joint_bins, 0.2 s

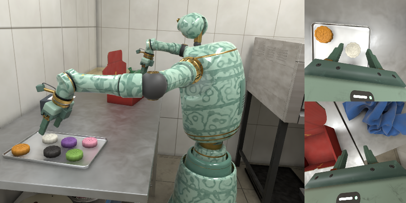R joints 111 51 -84 117 120 -110 96, 526 -214 120, 26 2 -96, 8 -100 0, 50. L joints 64 91 -52 84 111 -70 17, 515 626 58, 46 5 -89, 8 -100 -2, 69. Torso joints 199. Base. Camera -152 1270 445, 36 -89 -30, -92 -39 5

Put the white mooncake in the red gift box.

128 128 128 128 128 128 128 115 120 127 121 127 124 146 122 155 128 128 128 128
